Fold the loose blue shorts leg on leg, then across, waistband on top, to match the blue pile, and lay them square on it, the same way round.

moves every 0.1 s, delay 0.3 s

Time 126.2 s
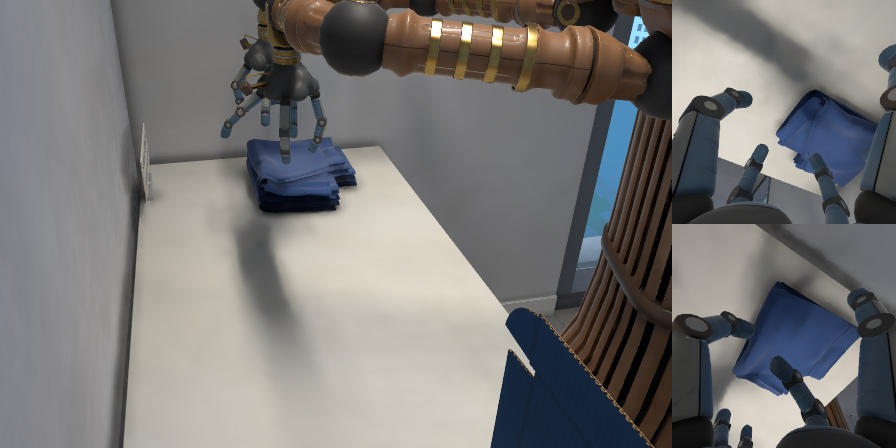C529 R461632647500600500600500496037t500435673i623500674m500491656r358500660e561566679 L476629584500600500400500504174t500641658i571500683m500448686r427500684e510549485

R515493498m500518499 L503501508500498500500i495500498m500481499r505500498
R516492498 L502501509501498500500i496500498m500481498r505500498
R517492499 L503502510501498501500m500482496r505500498
R518492499 L503503511501498501500m500482496
R519492499 L503503512501498500500m500484495
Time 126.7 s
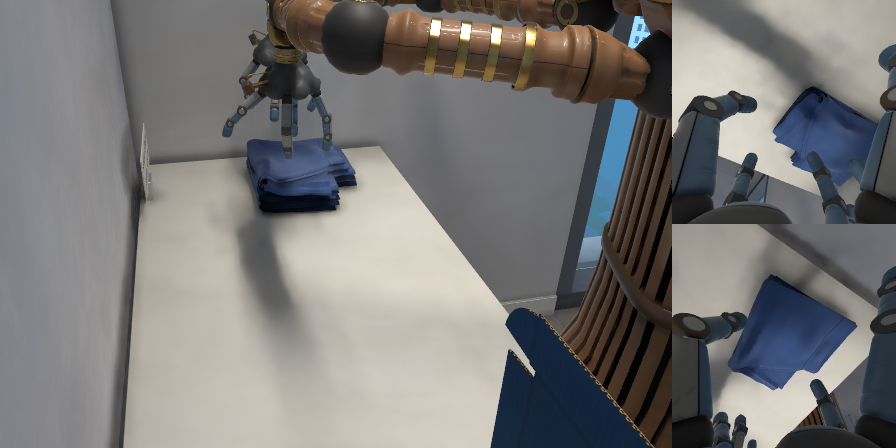C529 R467629647499600500600501496136t500421679i645500658m500577679r354500657e566564683 L476630588500600500400500501195t500641658i562500680m500419687r436500681e510550489

R520492498e509498506 L503504513501498500500m500486495
R521492497e511497507 L502506514500497501500m500489495
R523491496r493505495e511497507 L501509515499496500500m500489495
R525491495r491512494 L500511516499495499500m500489494
R526490493r479517483 L498512516498494499500m500489494
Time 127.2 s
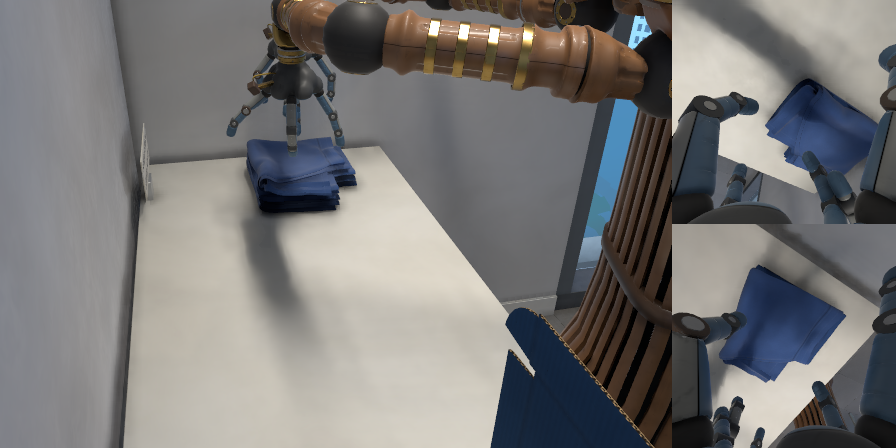C529 R477625648499600501600501494139t500420679i646500658m500580679r362494664e573563688 L478632595500600502400500499195t500641658i560500679m500393681r443496679e511551494

R527489492r471523478 L497514516497492498500m500490494
R529489491r465527475 L495516516496491497500m500489493r495512501
R531490490r459532471 L492517515494489496500m500489493r493512501
R534492488r457538468e522502510 L493516515493489495500m500490493r493512501
R501499499500500500500r456541467 L501499499500500500500m500491493r491515502
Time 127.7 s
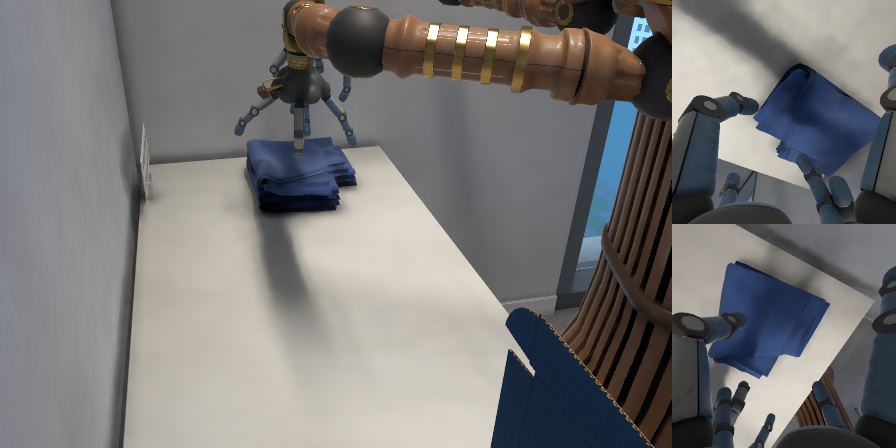C529 R487622650500600504599500485139t500420679i646500658m500580679r384475675e581561692 L481636604496600508400497499195t500641658i560500679m500377673r447486678e512554498

R506499497499498500500r453542461 L511498496499501497500
Rr469541472
Rr476527471
R504500501r486509478
R503499495499487500500r487509479
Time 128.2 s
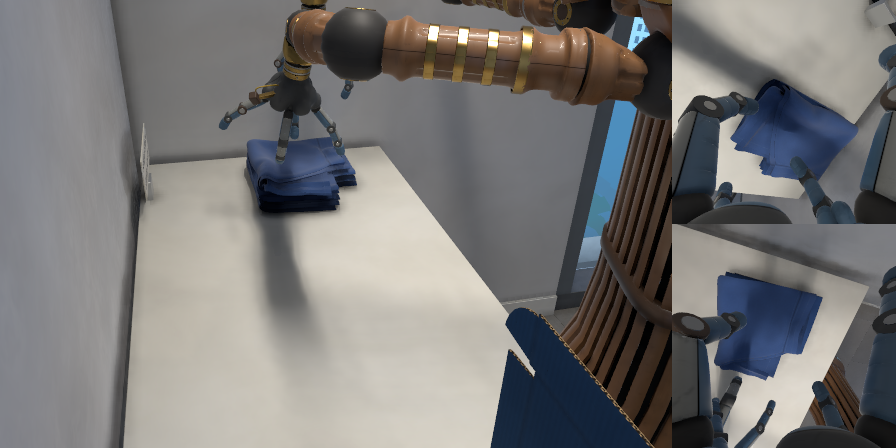C529 R488620651500600505594501466139t500420679i646500658m500580679r356487659e582561693 L471638604480597517402480501195t500641658i560500679m500363663r447483678e510553491

Rr488509481 L494500494496494493500
R503498491r490508485 L495499490495493492500
Rr492507488 L497499488494493492500
R504498496r493506490 L498499487495493492500
R504499498r494506492 L499500485496492492500
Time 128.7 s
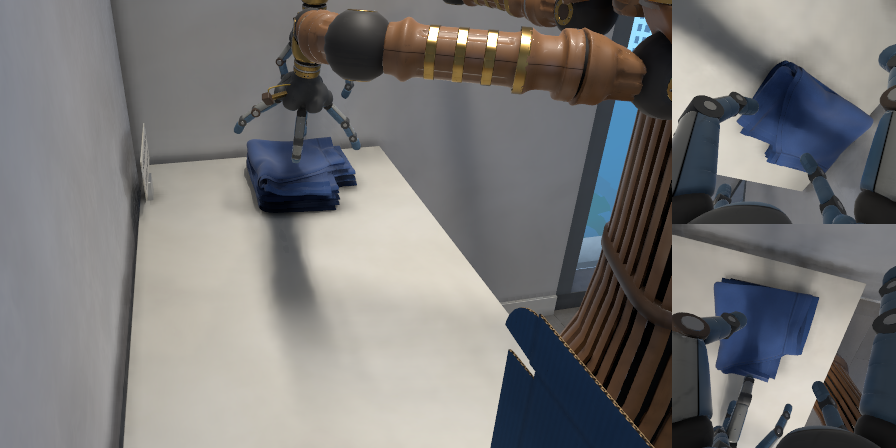C529 R488620653501600504594501466139t500420679i646500658m500580679r342509644e582561693 L479640607487598515401487498195t500641658i560500679m500361662r441492679e511555495

R503499499r496505494 L500500482496492491500
R502499499r497503496 L501499479497492491500
R501499500r499502498 L502499476498492492500
R501499500r501502500 L503499476499492492500
R501499500r502501502 L505499478500492493500
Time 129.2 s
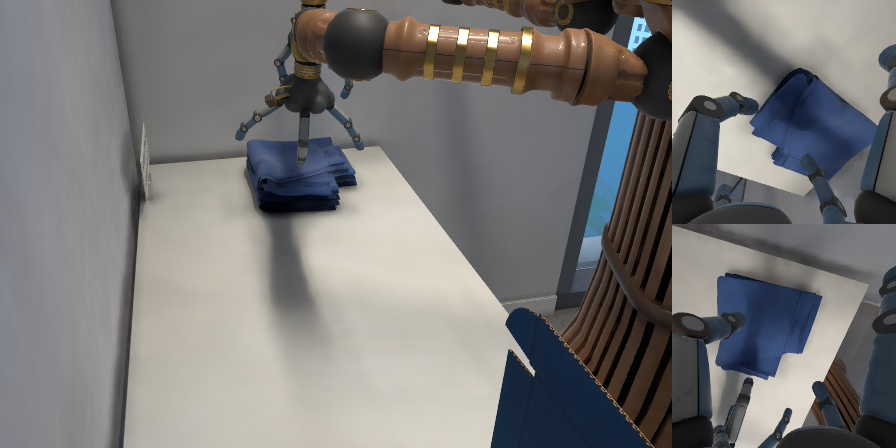C529 R488620651500600505595501470139t500420679i646500658m500580679r343510645e581561693 L481640601490599508401491493195t500641658i560500679m500361662r440491679e511554494

R500499499r503500504 L506499479500493493500
R499499498r504495505 L508499480499494494500
R498499498r506492506 L507499482498495496500
R498499498r507492507 L507499483498496497500
R499499499 L507499484499496497500
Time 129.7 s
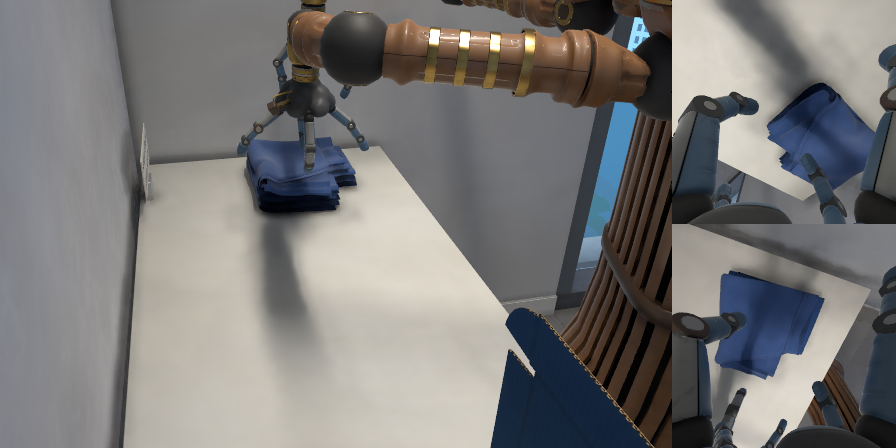C529 R487620651499600504597502475139t500420679i646500658m500580679r347510650e582561693 L484640590498600505402499482195t500641658i560500679m500361662r440492679e509554485

R499499499 L506499486499497497500
Rr501499501 L505499488499498497500
L505499491499498498500
R501499499 L503499494
L502499497
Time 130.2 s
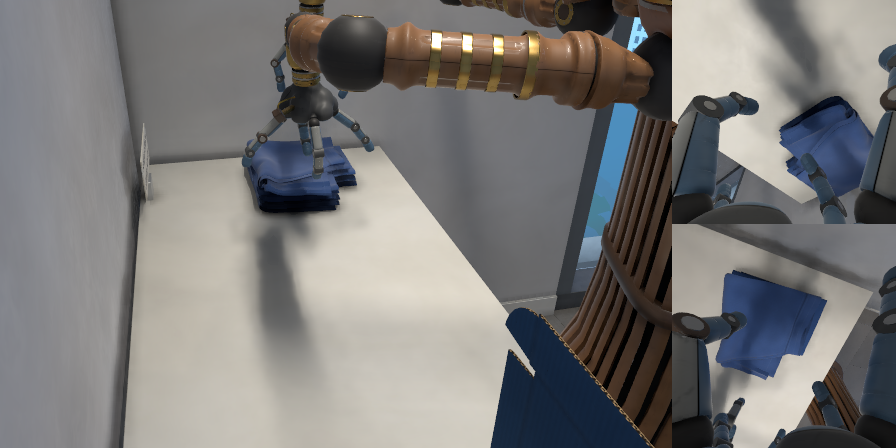C529 R486620651499600504597502476139t500420679i646500658m500580679r354501657e581561692 L487640581504600502404504474195t500641658i560500679m500361662r440492679e509553478

hold
hold
R505498498
R509497498500499500500
R513497499
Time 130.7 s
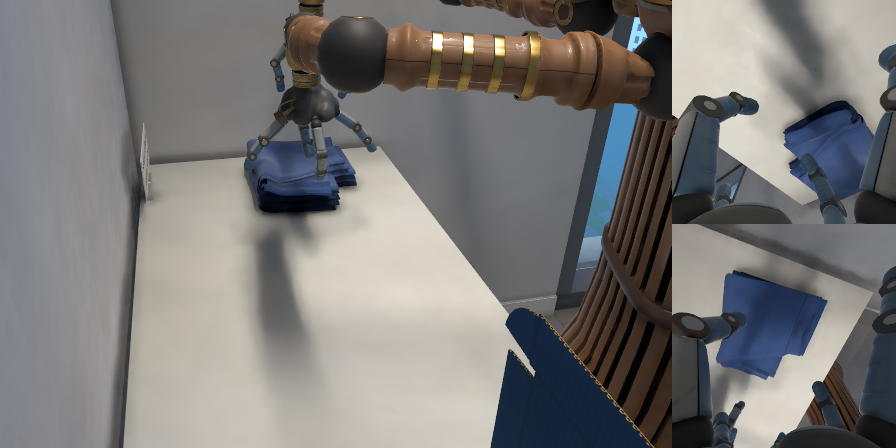C529 R486620651499600504597502476139t500420679i646500658m500580679r354500657e581562692 L489640579505600501404506472195t500641658i560500679m500361662r440492679e509553477

R516496499500498500500e508498504
R518496499499498500500e511499505
R519496498499498500500e511500505
R521496498500498499500
R523496499500497499500
